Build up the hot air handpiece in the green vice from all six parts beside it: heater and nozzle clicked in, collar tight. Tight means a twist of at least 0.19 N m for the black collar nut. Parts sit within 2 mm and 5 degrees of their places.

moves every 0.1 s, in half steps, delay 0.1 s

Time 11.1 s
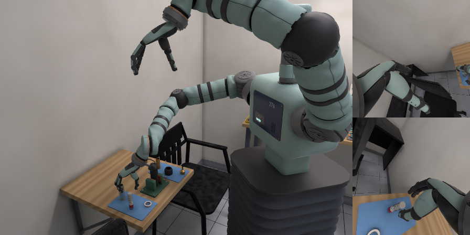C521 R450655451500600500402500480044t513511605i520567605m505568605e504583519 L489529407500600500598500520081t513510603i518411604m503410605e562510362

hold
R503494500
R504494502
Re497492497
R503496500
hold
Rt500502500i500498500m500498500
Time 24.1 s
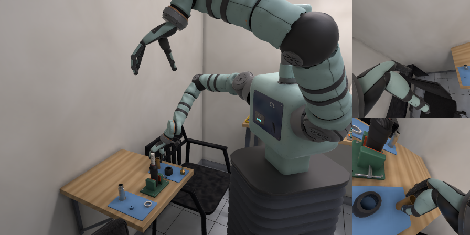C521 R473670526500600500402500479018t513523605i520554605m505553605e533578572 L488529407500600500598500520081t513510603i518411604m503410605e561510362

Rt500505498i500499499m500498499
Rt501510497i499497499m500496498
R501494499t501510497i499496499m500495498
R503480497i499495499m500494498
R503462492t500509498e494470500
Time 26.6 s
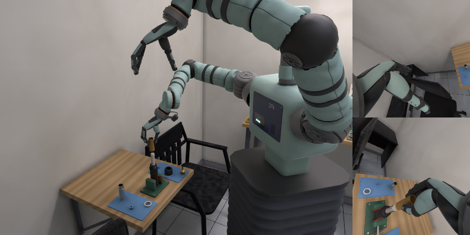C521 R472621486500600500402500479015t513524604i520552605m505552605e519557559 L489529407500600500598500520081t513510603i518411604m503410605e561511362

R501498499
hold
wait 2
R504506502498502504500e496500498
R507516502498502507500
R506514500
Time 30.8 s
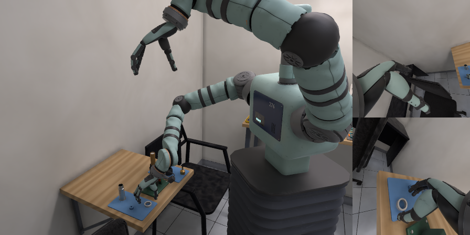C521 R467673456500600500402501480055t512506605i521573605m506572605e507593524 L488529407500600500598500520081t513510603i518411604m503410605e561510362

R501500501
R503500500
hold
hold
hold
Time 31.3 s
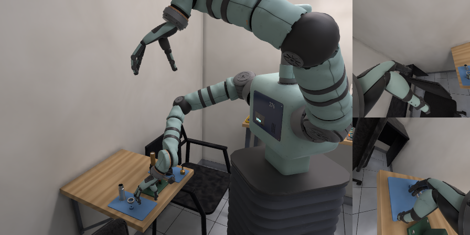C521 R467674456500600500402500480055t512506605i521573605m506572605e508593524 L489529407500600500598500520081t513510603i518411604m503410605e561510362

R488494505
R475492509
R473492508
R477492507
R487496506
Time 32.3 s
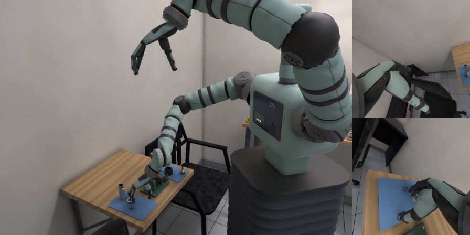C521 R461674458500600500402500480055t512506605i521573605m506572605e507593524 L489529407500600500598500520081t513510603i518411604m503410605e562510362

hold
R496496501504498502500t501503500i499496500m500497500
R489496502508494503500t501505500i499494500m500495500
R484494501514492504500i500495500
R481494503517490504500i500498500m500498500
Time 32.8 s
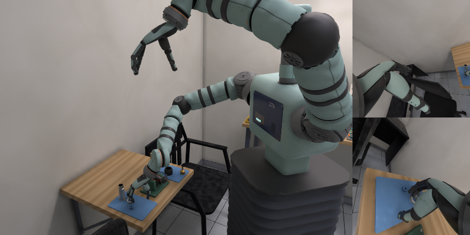C521 R459674458499600505403500477048t513509605i520569605m505569605e507593522 L489529407500600500598500520081t513510603i518411604m503410605e561510362

R478494506517490507500t500513499i500494500m500494499
R476496506517488507500t500502500i500498500m500498500
R473498508515488505500i500501500m500501500e496492477
R472498511512488505500m500502500e495492480
R477498510510490505500
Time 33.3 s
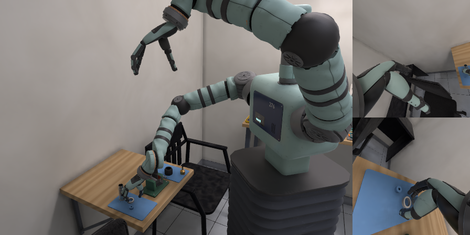C521 R452674460493598519405500467039t513514605i520565605m505566605e506591516 L489529407500600500598500520081t513510603i518411604m503410605e561511362

R481498509508492503500
R488498505t500499500
R499498501
R503500500
hold
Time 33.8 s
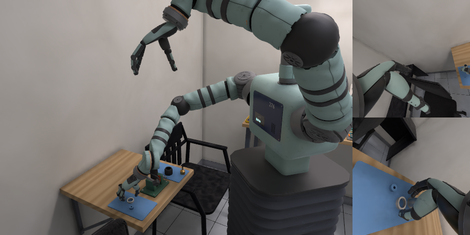C521 R447674462490597524408500462043t513512605i520567605m505567605e505590514 L489529407500600500598500520081t513510603i518411604m503410605e562511362

hold
hold
R503506500t500505500i500495500m500495500
R503514500
R503516500t500501500i500498500m500499500
R503514500t500505499i500498500m500499500
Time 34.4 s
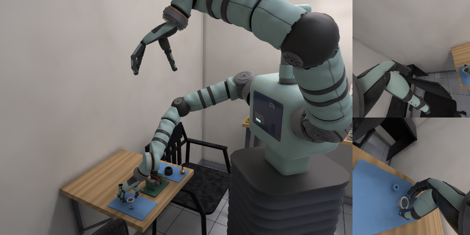C521 R447676462490597524408500462036t513515605i520564605m505563605e506592513 L489529407500600500598500520081t513510603i518411604m503410605e562511362

R503506500t500501500
R504504502t500504499i500499500m500498499
Rt500509499i500495500m500495499
Rt500499500i501499500m500500501
Rm500501501
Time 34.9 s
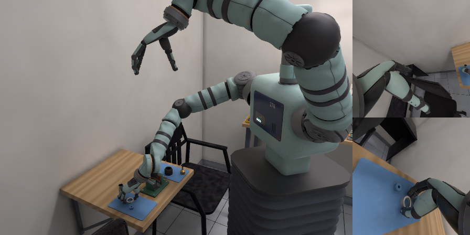C521 R447678462489597524408499462030t513520604i519562605m505561604e507593513 L489529407500600500598500520081t513510603i518411604m503410605e561511362

Ri501500501m500502501
Rt500501500i500499501m500497500
Rt500504500i500496500m500495500
Ri500495500m500495500
Rt500504500m500496500
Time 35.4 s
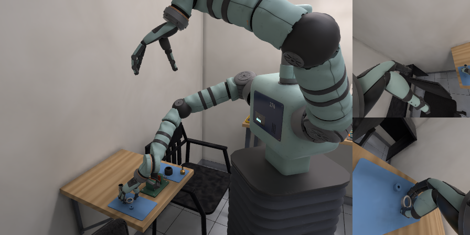C521 R447678462489597524408499462029t513519604i520562605m505559605e507593513 L489529407500600500598500520081t513510603i518411604m503410605e561511362

Rt500499500m500500499
Ri501494500
hold
Rt500501500i500498499
Rt500507499i500496499m500497500
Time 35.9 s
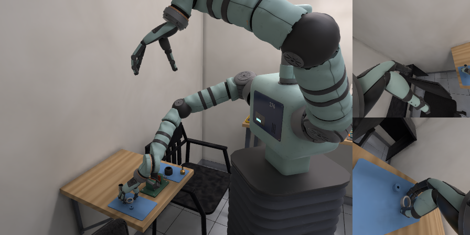C521 R447678462489597524408499462028t513518604i520561606m505558605e506593513 L489529407500600500598500520081t513510603i518411604m503410605e561511362

Rt501512498i499493498m500495499
R505502503t500508498i500494499m500496499
R505486503t500504499m500497499
R504466502i500497499
R503436503t500504500i500497500m500498500
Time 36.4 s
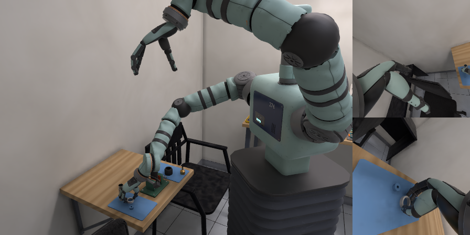C521 R448677462490597524408500462022t513523604i520558605m505556604e506593513 L489529407500600500598500520081t513510603i518411604m503410605e561511362

R505412503t500504499i500498500m500498500e486440526
R507398505t500498501i500501501m500500501e487430528
R509390508t500498501m500501501e492428534
R512390511t500503500i500498500m500499500e497428532
R512412511t500500501i500499500m500500501
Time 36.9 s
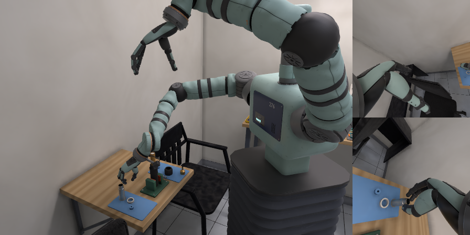C521 R449651463489597524408499462018t513525604i520556605m505555605e503577522 L489529407500600500598500520081t513510603i518411604m503410605e562510362

R508454506t500498500i500499500
hold
Rt500498500
Rt500498500i500501500m500502499
R500510497t500493500i500507500m500507499
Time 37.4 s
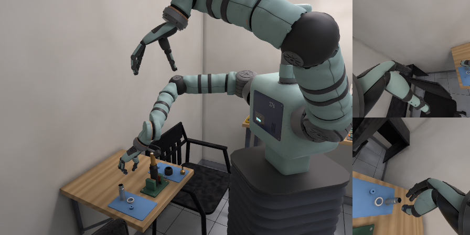C521 R450642464490597524408500462018t513524604i520555605m505555606e503569526 L488529407500600500598500520081t513510603i518411604m503410605e561510362

R499530493t500488500i500512500m500512500
R496556490
R494578487m500506500
R496588490
R499590496
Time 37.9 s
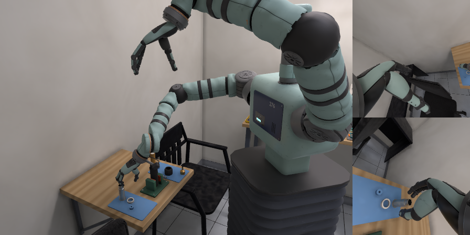C521 R448657462491597524408501462042t513512604i520567605m506566605e503578520 L489529407500600500598500520081t513510603i518411604m503410605e562510362

R501574499e510550472
R503552500e508534479
R503530500e506522486
R504512502
R503502500
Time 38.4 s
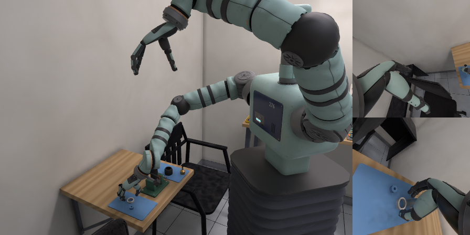C521 R448673461490597524408500462043t513512604i520567605m506567605e505590514 L489529407500600500598500520081t513510603i518411604m503410605e562510362

hold
hold
R503498500
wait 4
R501498501
hold
hold
R500502506t500502500i500499500m500499500
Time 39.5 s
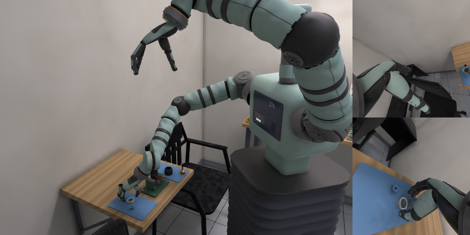C521 R448674461490597524408500462043t513512604i520567605m506567605e506591514 L489529407500600500598500520081t513510603i518411604m503410605e562510362

R497510508500498500500t500503500
R498514504t500507500i500497500m500497500
R501512501t500501500i500499500m500499500
R501506501t500504500i500497500m500498500
Rt500498500i500499500m500499500
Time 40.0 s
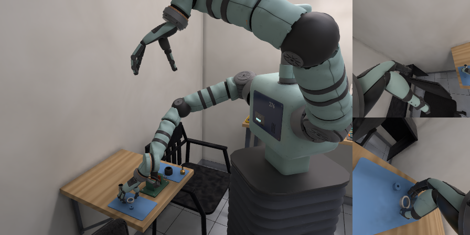C521 R447677462490597524408500461036t513516604i520565605m506565605e506593513 L489529407500600500598500520081t513510603i518411604m503410605e562510362

hold
hold
Rt500502500i500497500m500498500
Rt500504500i500495500m500495500
Rt500504500
Rt500504500i500495500m500495500
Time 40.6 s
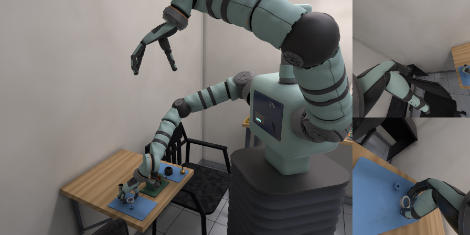C521 R447678462490597524408500461032t513517604i520564605m505561605e507593513 L489529407500600500598500520081t513510603i518411604m503410605e561510362

Rt500504500i500495500m500496500
Ri500494500
Rt500499500i500498499m499500500
Rt500503499i500497499m500498499
Rt500506499m500497499
Ri500497499
Ri500496499
R509498498500504500500m500497499
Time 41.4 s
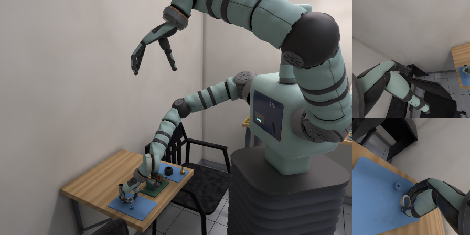C521 R447678462490597524408500461024t513521604i520560605m505557605e507593513 L489529407500600500598500520081t513510603i518411604m503410605e561510362

R516498497500508500500
R520498495500508500500t501505499i499497500
R520498495500508500500
R520498495500508500500
R520498495500508500500
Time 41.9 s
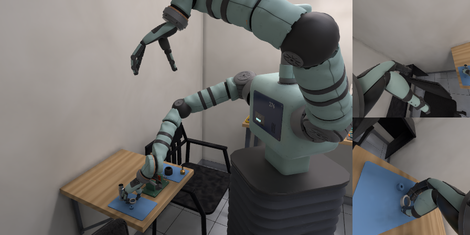C521 R451678461491597525406500467024t512521604i520559605m505557605e507593513 L489529407500600500598500520081t513510603i518411604m503410605e562510362

R519498497500508500500
R516500497500508500500
R511500498
hold
hold
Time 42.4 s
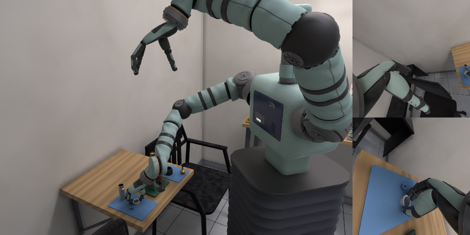C521 R454678460492597525404499473024t512522604i520559605m505557604e507594513 L489529407500600500598500520081t513510603i518411604m503410605e561510362

hold
R503498500t501503500i500498500m500498500
Rt500499500i500499500m500499500
Ri500501500m500501500
Rt500498500i500502500m500502500
Rt500498500i500503500m500503500
Rt500498500i500503500m500503500
Ri500503500m500503500
Ri500503500m500501500
R500498500499502499500i500503500
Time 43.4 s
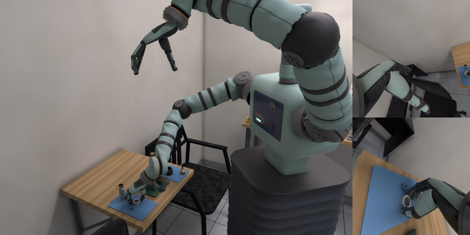C521 R455678460493597525404500473029t512519604i520561605m505560604e507594513 L489529407500600500598500520081t513510603i518411604m503410605e561510362

R500496503495508497500i500503500
R500496503490514498500
R500496503486518499500t500499500i500501500m500501500
R500498503485520498500t501498500i500498500
R500498503483520496500
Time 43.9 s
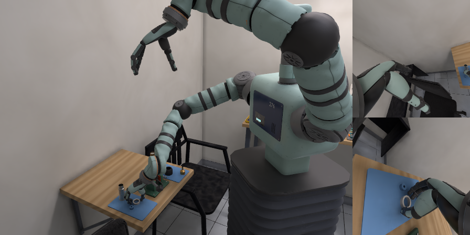C521 R454678460496598518402500482032t512518604i520565605m505561604e507595514 L488529407500600500598500520081t513510603i518411604m503410605e561510362

R500500503483520499500
R500502503483520499500m500501500e503504503
R500502506486518499500
R501502504490514501500
R500502503493510501500i500501501m500500501
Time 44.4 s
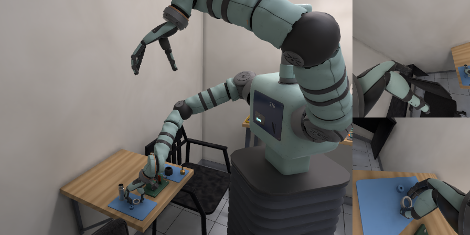C521 R454678460500600503400500501033t513516604i520562605m505562604e508596516 L489529407500600500598500520081t513510603i518411604m503410605e562510362

hold
R501502501
hold
Ri501502500
Ri501503500
Rt501501501m500501500
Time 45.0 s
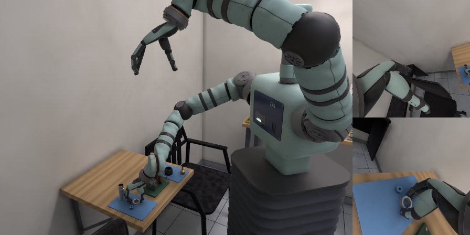C521 R454678460500600500400500506034t512515604i520562605m505562605e508597516 L489529407500600500598500520081t513510603i518411604m503410605e561510362

Rt500505500i500495500m500495500
Ri500495500
Rt500506500i500494500m500495500
Ri500495500m500496500
hold
Rt500507500
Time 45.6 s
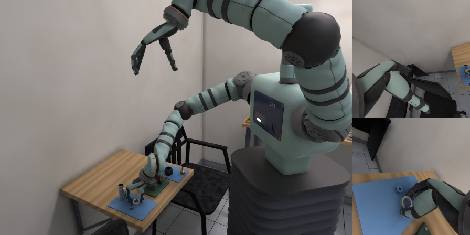C521 R454678460500600500400500506027t512517605i521557606m505556605e508597516 L489529407500600500598500520081t513510603i518411604m503410605e561510362

Rt501506499i499498499
Rt501512497i499496498m500496498
Rt502515496i499494498m500494497
Rt502517496
R501494501
R501476501m500496499
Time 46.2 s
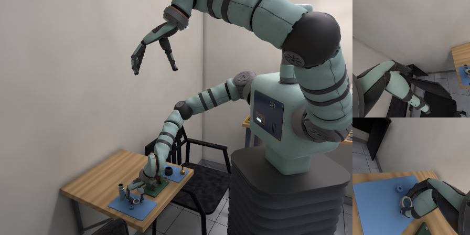C521 R454678460500600500400500506024t512517605i520555605m505554604e508597516 L489529407500600500598500520081t513510603i518411604m503410605e561510362

R501448501t501515497i499494499m500495499
R504422502m500494498
R507404505e486442529
R511394512e487432533
R514392519
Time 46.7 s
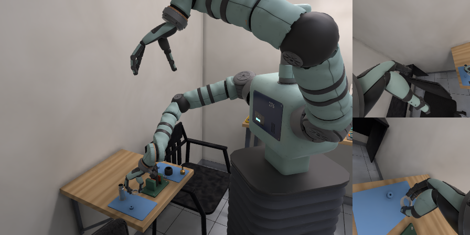C521 R454663461499600500400499506024t513520605i521556606m505556605e506588523 L488529407500600500598500520081t513510603i518411604m503410605e562510362

R520394525
R528400537
R535408552
R546426564
R554446575
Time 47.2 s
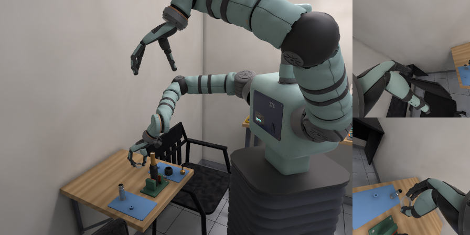C521 R460635470499600500400499506024t513520605i521556606m505556605e507570538 L488529407500600500598500520081t513510603i518411604m503410605e562510362

R551466572e534462566
R541484555
R525496534
R509502513
R504504502
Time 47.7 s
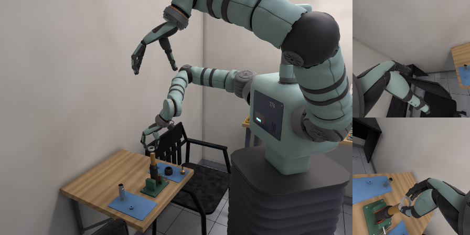C521 R471628486499600500400499505024t513520605i521556606m505556605e515562554 L489529407500600500598500520081t513510603i518411604m503410605e561510362

R503502497
hold
R503498500
hold
R503498500
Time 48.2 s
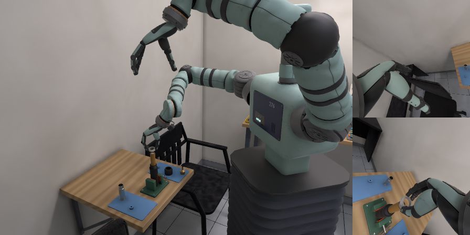C521 R472629486500600500400500506024t513520605i521556606m505556605e515563554 L488529407500600500598500520081t513510603i518411604m503410605e561510362

hold
hold
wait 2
R503506503492500497500
R503512506485500492500
R500512506488500492500t500513497i499492498
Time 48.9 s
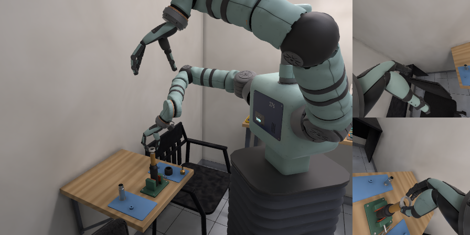C521 R472630486501600497400501506024t513520605i521556606m505556605e516563555 L488529407500600500598500520081t513510603i518411604m503410605e561510362

R500510503491500492500
R500504500
R501502499
R504502499
R504500499
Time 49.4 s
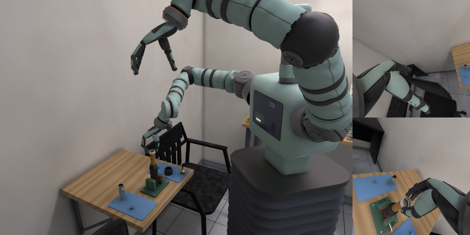C521 R471633487506599490400507505024t512520605i521556606m505556605e517565557 L488529407500600500598500520081t513510603i518411604m503410605e561510362

R504500499503500503500
R504502496505500506500
R504506496508500509500
R504506499511500512500
R504502499
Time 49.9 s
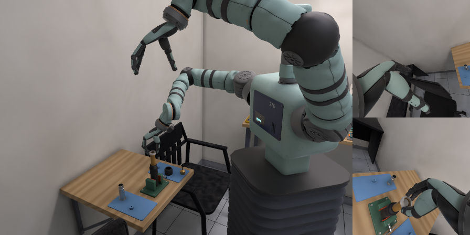C521 R472634487502600494400502505024t512519605i521556606m505556605e516566556 L489529407500600500598500520081t513510603i518411604m503410605e561510362

R503498497503500503500
hold
R503496500t502513497
R503498500
R503510500
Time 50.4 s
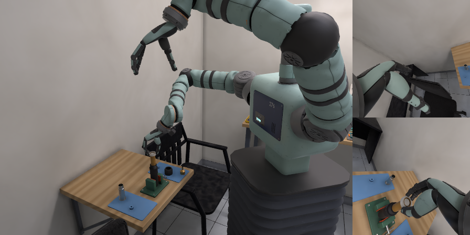C521 R472635486498600497400499505024t512519605i521556606m505556605e516567555 L489529407500600500598500520081t513510603i518411604m503410605e561510362

R501524499
R501534499
R503540497
R501536499503500500500
R503528500
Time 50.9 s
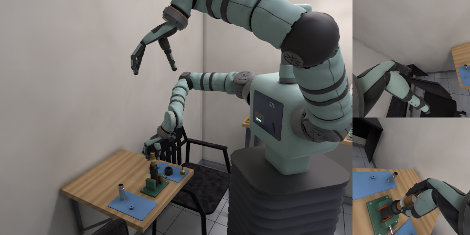C521 R472642486499600497400499506024t512519605i521556606m505556605e515572554 L488529407500600500598500520081t513510603i518411604m503410605e561510362

R503516500
R504506499
hold
hold
Rt501507499i499496499m500496499
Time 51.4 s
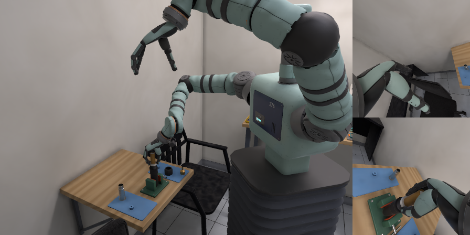C521 R472647486499600498400499505024t512519605i521556606m505556605e515575553 L489529407500600500598500520081t513510603i518411604m503410605e561510362

Rt500501500i500499500m500499500
R501496499t500499500i500501500m500501500
R501490499t500499500i500502500m500502500
R503472500t500498500i500503500m500503500
R503448500t500498500i500503500m500503500
R500422500t500493500i500509500m500508500e504450510
R495408494500498500500t501491500i499512500m500511500e503442506
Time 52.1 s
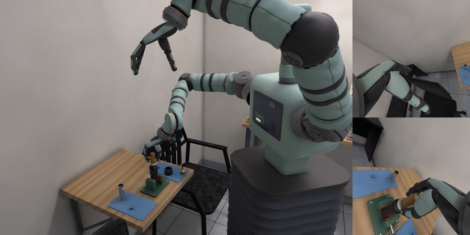C521 R472641486499600498400499505030t512516605i521559606m506559605e515571554 L488529407500600500598500520081t513510603i518411604m503410605e561510362

R470434481t501493500e490464482
R445476469501500499500
R433522461
R432560459
R433572461501502501500
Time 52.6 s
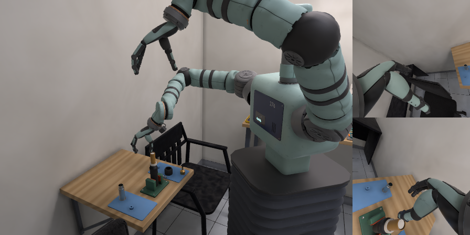C521 R461631480500600499400500505050t513508605i520571606m506570605e511566547 L489529407500600500598500520081t513510603i518411604m503410605e561510362

R436572461
R437572462501500501500
R440570463
R452556470
R467538481
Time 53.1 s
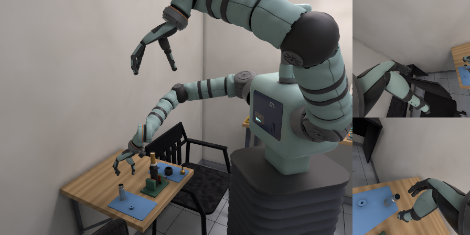C521 R442651470501600500400501506050t513508605i520571606m506570605e505581527 L489529407500600500598500520081t513510603i518411604m503410605e562510362

R486522491
R499510499
hold
R503500500
R503502500
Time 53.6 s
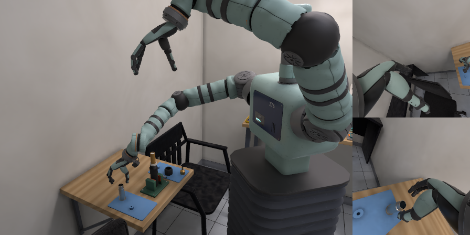C521 R437657467500600500400500505050t513508605i520571606m506570605e505586520 L489529407500600500598500520081t513510603i518411604m503410605e562510362

hold
hold
hold
hold
R503508500t500502500i500499500m500497500
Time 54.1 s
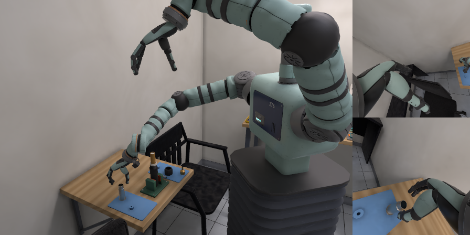C521 R437658467500600500400500505050t513508605i520571606m506570605e505587520 L488529407500600500598500520081t513510603i518411604m503410605e562510362

R503522500t500507500i500493500m500491500
R503530500t500511500i500489500m500493500
R501532501i500493500m500495500e504516480
R503530500500500500500t500504500i500495500m500496500
R503522500t500501499i500497499m500498499
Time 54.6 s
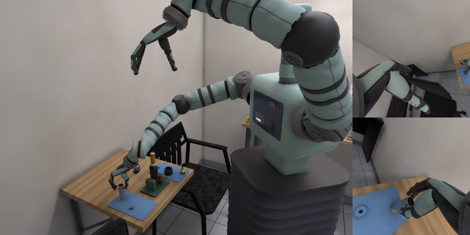C521 R437666467500600500400500506032t513517605i520562606m506562605e506590518 L488529407500600500598500520081t513510603i518411604m503410605e562510362

R504510502t500506499i500494499m500495499
Rt500503500i500498500m500499500
Rt500507499i500497500m500497500
Rt500498500i500502500m500501500
Rt500498500m500501500
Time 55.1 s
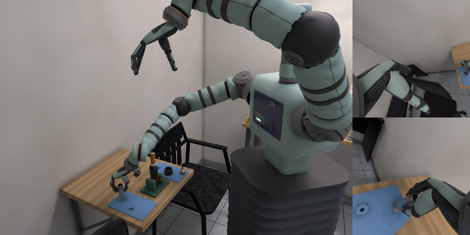C521 R437668467500600500400500506023t513522604i520557605m505558605e506592516 L489529407500600500598500520081t513510603i518411604m503410605e562510362

Rt500498500i500497500m500498500
Rm500496500
Ri500495500
Ri500497500m500496500
Rt500505499m500499499
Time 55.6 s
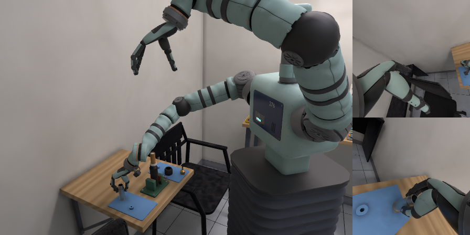C521 R437668467500600500400500506023t513520604i520554605m506555605e506592516 L489529407500600500598500520081t513510603i518411604m503410605e562510362

Rt501512498i499496499m500497499
R503494500t501517496i499494498m499495498
R504480502t501515496i499493497
R508460503t501515496i499491497m500492497
R523440511
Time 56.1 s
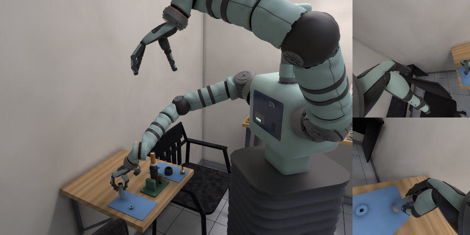C521 R438666467500600500400500506019t513523604i520554605m505555605e506591517 L488529407500600500598500520081t513510603i518411604m503410605e562510362

R540424524
R548414527e499442565
R552412528e502438560
R552410528
R551410527
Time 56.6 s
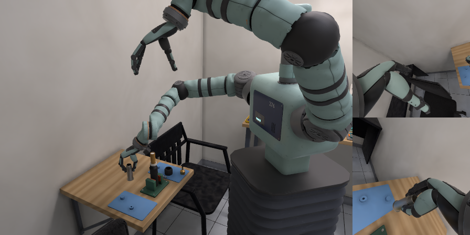C521 R448647473499600500400499505018t513523604i521553605m506554605e506577534 L489529407500600500598500520081t513510603i518411604m503410605e562510362

R551410527
R551410527
R551410527
R552412528
R555426531
